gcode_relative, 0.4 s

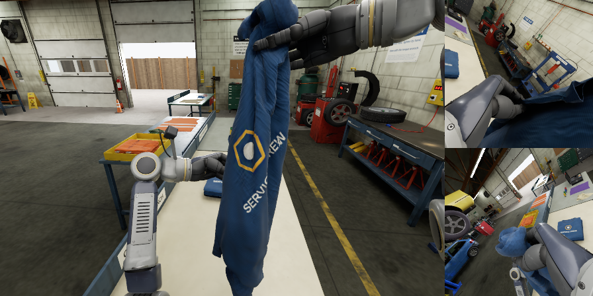R 490 -18 771, -10 96 -25, 99 10 -1, 1, tips 15 36 124, 21 51 126, 2 52 126, -13 48 122, -28 88 110. L 557 -1 483, -28 -94 -22, -96 28 0, 0, tips 15 -38 126, 22 -52 126, 4 -50 127, -12 -48 122, -28 -49 110. Base. Head 6 23. Camera 127 9 738, 92 9 -39, 10 -100 0

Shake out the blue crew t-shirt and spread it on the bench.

T1 G91 G1 X0.0 Y0.0 Z0.0 A0.0 B0.0 C0.0 S0.0
T2 M100 (thumb) 3.8 -24.8 -16.4
T2 M100 (index) -1.8 13.9 -7.9
T2 M100 (middle) 0.8 8.0 -4.7
